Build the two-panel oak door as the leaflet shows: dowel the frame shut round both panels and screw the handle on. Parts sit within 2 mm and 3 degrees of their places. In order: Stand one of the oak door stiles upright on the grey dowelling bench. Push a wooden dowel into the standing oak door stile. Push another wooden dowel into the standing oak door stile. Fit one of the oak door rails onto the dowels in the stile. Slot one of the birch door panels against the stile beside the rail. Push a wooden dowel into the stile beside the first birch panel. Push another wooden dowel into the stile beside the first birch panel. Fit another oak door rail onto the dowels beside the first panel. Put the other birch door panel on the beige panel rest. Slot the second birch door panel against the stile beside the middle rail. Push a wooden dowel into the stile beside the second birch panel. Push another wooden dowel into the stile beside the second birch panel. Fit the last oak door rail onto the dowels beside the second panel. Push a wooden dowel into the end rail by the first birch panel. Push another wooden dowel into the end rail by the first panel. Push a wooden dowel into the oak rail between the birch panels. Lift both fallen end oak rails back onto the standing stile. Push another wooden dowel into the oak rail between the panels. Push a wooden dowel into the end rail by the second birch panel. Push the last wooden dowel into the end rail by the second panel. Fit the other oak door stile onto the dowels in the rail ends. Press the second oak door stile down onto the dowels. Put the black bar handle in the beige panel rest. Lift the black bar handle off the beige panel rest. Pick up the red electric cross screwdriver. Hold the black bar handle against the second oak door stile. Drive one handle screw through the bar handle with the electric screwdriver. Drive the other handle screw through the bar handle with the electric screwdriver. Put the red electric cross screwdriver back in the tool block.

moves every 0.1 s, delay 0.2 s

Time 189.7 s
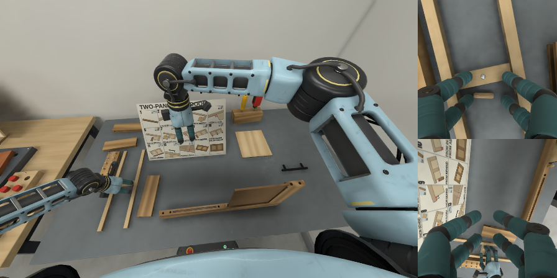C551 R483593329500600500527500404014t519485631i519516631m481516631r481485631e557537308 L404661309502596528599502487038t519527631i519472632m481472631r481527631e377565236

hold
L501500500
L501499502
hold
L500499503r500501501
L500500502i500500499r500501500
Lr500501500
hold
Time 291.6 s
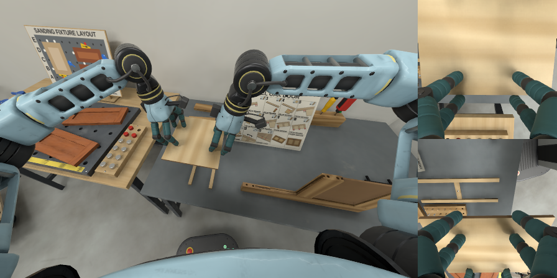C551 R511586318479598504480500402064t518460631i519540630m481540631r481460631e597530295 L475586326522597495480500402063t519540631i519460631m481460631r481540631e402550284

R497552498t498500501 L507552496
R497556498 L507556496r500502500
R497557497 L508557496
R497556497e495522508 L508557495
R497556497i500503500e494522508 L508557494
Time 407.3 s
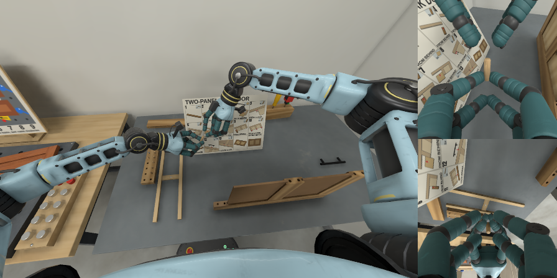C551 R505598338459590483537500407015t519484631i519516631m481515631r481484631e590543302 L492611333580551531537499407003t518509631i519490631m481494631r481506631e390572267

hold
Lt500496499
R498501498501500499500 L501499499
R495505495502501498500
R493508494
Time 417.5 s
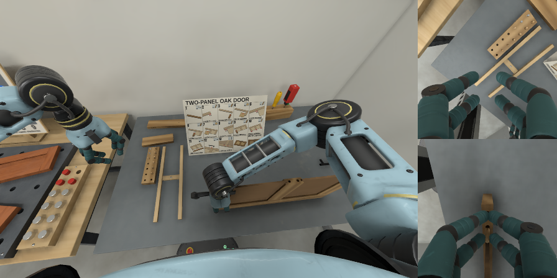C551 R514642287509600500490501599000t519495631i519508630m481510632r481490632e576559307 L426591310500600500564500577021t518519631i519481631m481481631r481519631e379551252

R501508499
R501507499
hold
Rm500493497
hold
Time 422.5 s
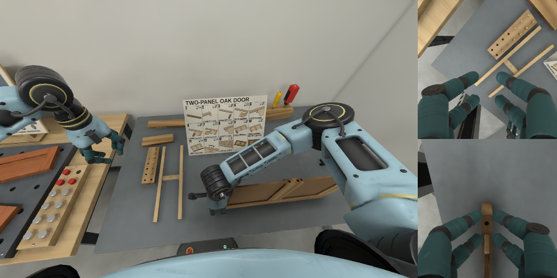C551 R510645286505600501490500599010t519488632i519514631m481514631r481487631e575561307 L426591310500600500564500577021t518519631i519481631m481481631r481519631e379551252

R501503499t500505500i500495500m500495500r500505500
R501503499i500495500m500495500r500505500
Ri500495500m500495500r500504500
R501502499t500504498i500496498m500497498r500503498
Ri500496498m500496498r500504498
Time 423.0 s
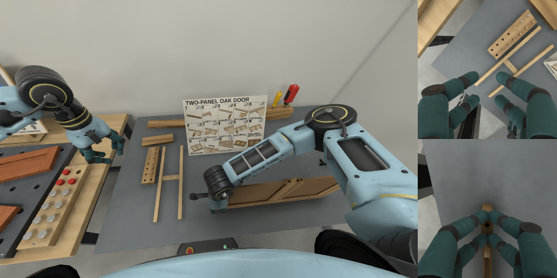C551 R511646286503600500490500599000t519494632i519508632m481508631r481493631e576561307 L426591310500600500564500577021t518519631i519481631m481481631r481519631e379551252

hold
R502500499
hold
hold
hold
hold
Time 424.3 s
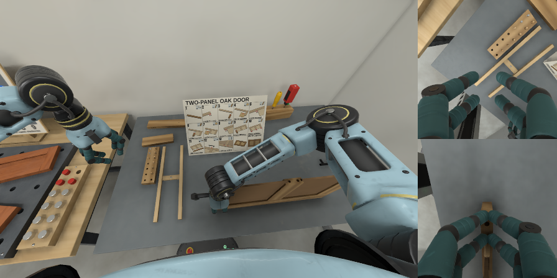C551 R512647287503600500490500599000t519495631i519508631m481507631r481494631e577561306 L426591310500600500564500577021t518519631i519481631m481481631r481519631e379551252

hold
hold
hold
R501498499m500497499
R501497499
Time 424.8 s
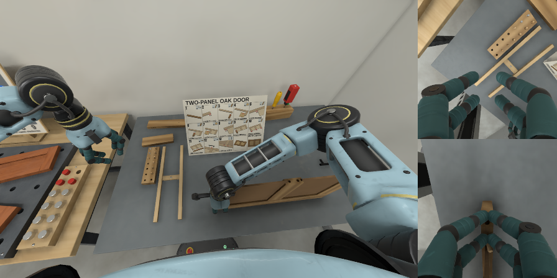C551 R512647287503600500490500599000t519495631i519508631m481507631r481494631e578561306 L426591310500600500564500577021t518519631i519481631m481481631r481519631e379551252

R501495499i500497499r500503499
R501494499
R501494499
R501494499
Rt500503499i500497498m500498499
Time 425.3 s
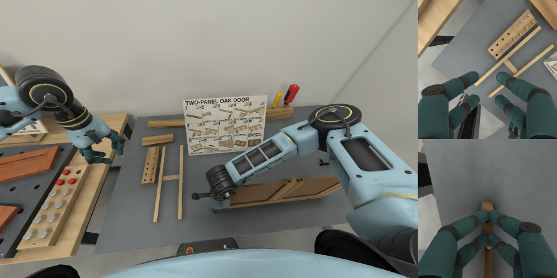C551 R512645286503600500490500599000t519495631i519508631m481506631r481494631e578560306 L426591310500600500564500577021t518519631i519481631m481481631r481519631e379551252

Rm500500499r500501499
hold
Rt500503499m500500499r500500499
hold
Rt500502499m500500499
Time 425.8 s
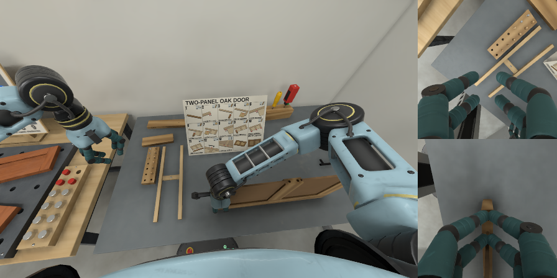C551 R512644287503600500490500599000t519495631i519508631m481506630r481494630e579560306 L426591310500600500564500577021t518519631i519481631m481481631r481519631e379551252

Rt500500499i500498499m500501500r500499500
Rt500494500i500503500m500506501r500493501
Rt500487500i500509500m500512501r500488501
Rt500487500i500511500m500512501r500487500
Rr500491500
Ri500504500r500496500
Rm500501500r500499500
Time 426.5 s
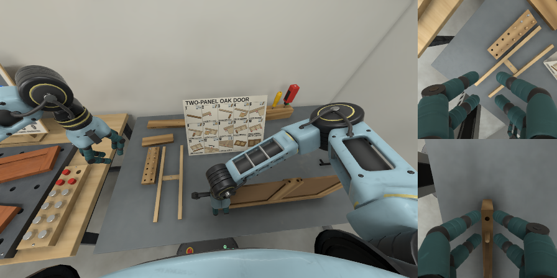C551 R512644287503600500490500599017t519483631i519517631m481518631r481482631e579560306 L426591310500600500564500577021t518519631i519481631m481481631r481519631e379551252

hold
Rm500499500r500501500
hold
Rt500501500
Rm500499500r500501500
R501499500
R502499500
R503500501
R504500501
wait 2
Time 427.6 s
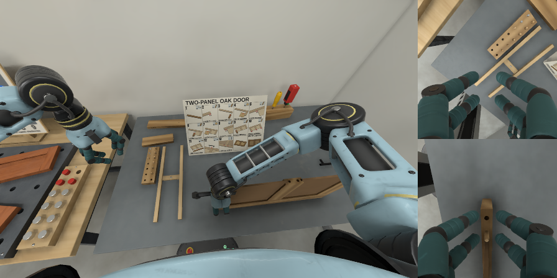C551 R513644287503600500490501599021t519482631i519519631m481519631r481482631e579560306 L426591310500600500564500577021t518519631i519481631m481481631r481519631e379551252

hold
hold
R498495499 L502524506500489500500t500497499i500504499m500503499r500496499
R495487499 L503548513500479500500t500489496i500516494m500516494r500484494
R490471499500506500500 L503567517500471500500t500496499i500506499m500505499r500495499
R486455500500514500500 L503572519501469500500t500489496i500516493m500516493r500484493
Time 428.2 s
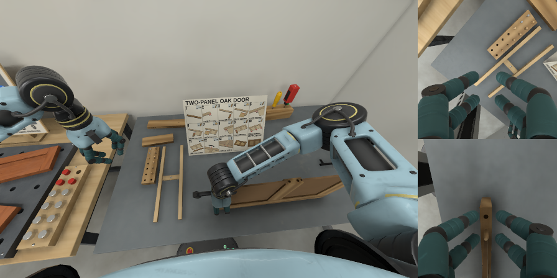C551 R513643287503600500490500599021t519482631i519519631m481519631r481482631e579559307 L426595311500600500559500581018t518517631i519483631m481483630r481517630e379553253

R489443501500524501500 L504574518501468501500t500500501i500501501m500500501r500499501
R496438503500532501500 L504574518501468501500t500504502i500493503m500493503r500507503
R504436504500538500500e515469496 L504573517501469500500
R508436506500541500500 L504571516502472500500
R510436506500543500500 L503567512502478500500
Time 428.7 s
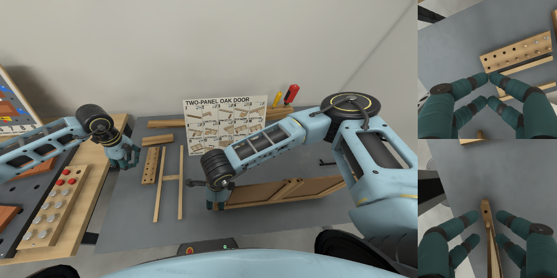C551 R509623288502600500518500598021t519482631i519519631m481519631r481482631e581550306 L428625319500600499518501598006t518513630i519490629m481489629r481511629e383563259

R511438507500543500500 L502561508502484501500m500499501e513521512
R516445510499542500500 L501542504501490501500
R522455514499542499500 L501522501
R532469520499542499500
R540481526500542499500 L501501499501500500500
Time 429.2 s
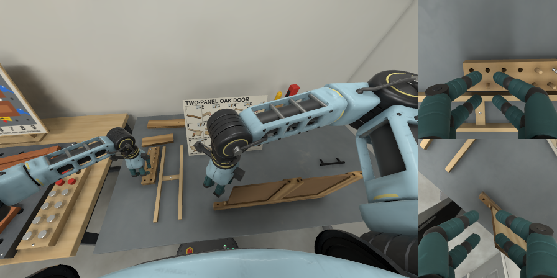C551 R512599291501600499567500574021t519482631i519519631m481519631r481482631e588540303 L428649324500600499492501600013t518515631i519485631m481484631r481515631e387571264

R548491532500543500500
R552497534501543499500e544506468
R555500536501544499500e540506466
R555500536501544499500
R555500536501544499500
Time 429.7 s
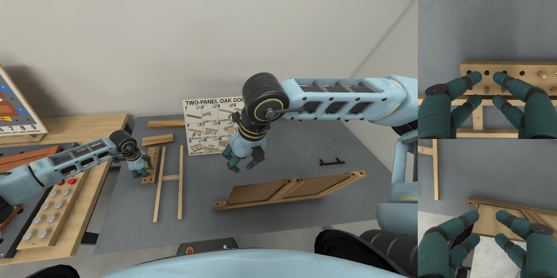C551 R531591304499600498599501516021t519482631i519519631m481519631r481482631e608539289 L428651324500600500491500600013t518515631i519485631m481484631r481515631e387571264

R555500536500544499500
R555500536500544499500
R552500535501541498500
R538501525501529498500
R521501513501516499500
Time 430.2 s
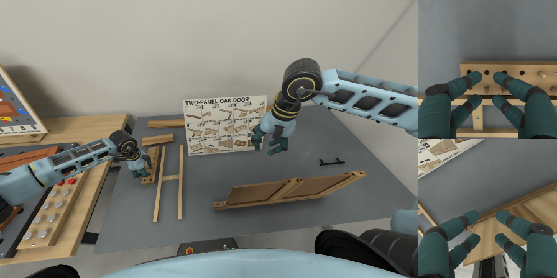C551 R553591319498600499589501454021t519482631i519519631m481519631r481482631e618543277 L428651324500600500491500600013t518515631i519485631m481484631r481515631e387571264

hold
hold
hold
R500499498500500499500
hold
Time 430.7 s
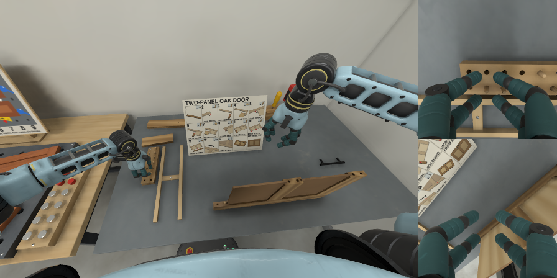C551 R561591324499600499578500437021t519482631i519519631m481519631r481482631e619544275 L428651324500600500491500600013t518515631i519485631m481484631r481515631e387571264

L500506499
L500517499
L499522499
L500516499
hold
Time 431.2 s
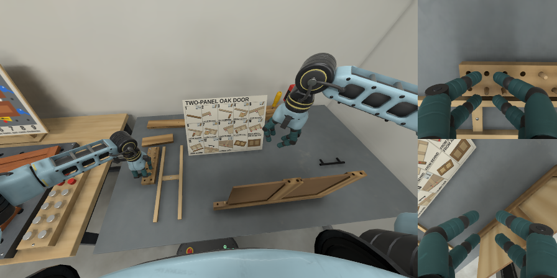C551 R561591324500600499578500437021t519482631i519519631m481519631r481482631e619544275 L428654324500600500491500600014t518515631i519485631m481484631r481515631e388573265

R500500499
hold
hold
hold
hold
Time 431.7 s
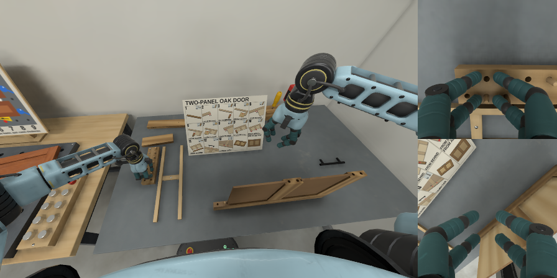C551 R561591324500600499578500437021t519482631i519519631m481519631r481482631e619544275 L428657324500600500491500600014t518515631i519485631m481485631r481515631e389574265

L499500500
hold
hold
L499499499
hold
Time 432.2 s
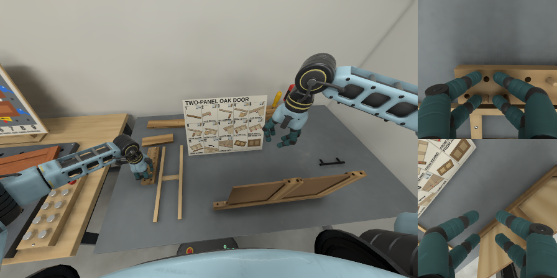C551 R561591324500600499578500437021t519482631i519519631m481519631r481482631e619544276 L428657324500600500491500600014t518515631i519485631m481485631r481515631e389574265

hold
hold
hold
L501500499
L501500499501500499500
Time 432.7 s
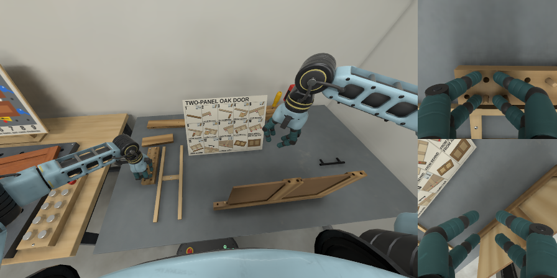C551 R561591324500600499578500437021t519482631i519519631m481519631r481482631e619544275 L428657324500600500491500600014t518515631i519485631m481485631r481515631e389574264

hold
L500500499
L500500499500500500500
hold
hold
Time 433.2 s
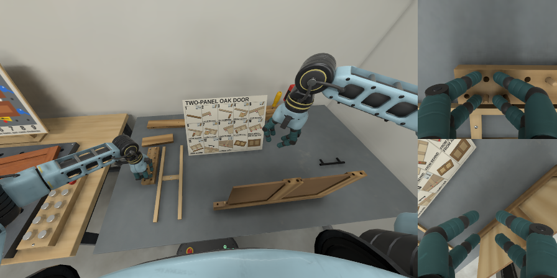C551 R561591324500600499578500437021t519482631i519519631m481519631r481482631e619544275 L428657324501600501491499600014t518515631i519485631m481485631r481515631e388574264

hold
Lt500496500i500504500m500505500r500496500
hold
Lt500496500i500504500m500505500r500496500
L500500499t500496500i500504500m500505500r500496500
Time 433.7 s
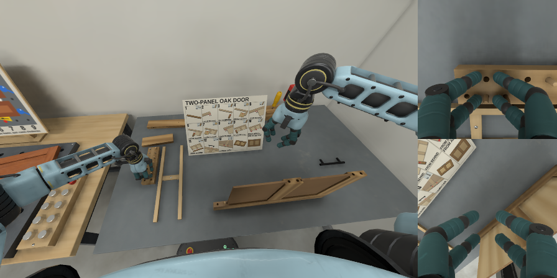C551 R561591324500600499578500437021t519482631i519519631m481519631r481482631e619544276 L428657324500600500491500600010t518513631i519486631m481486631r481514631e389574264

Lt500496500i500504500m500505500r500496500
Lt500496500i500504500m500501499r500501500
Lt500496500i500504500m500500499r500501500
Lt500499500i500501500m500503499r500498499
Lt500498499i500505498m500508498r500492498
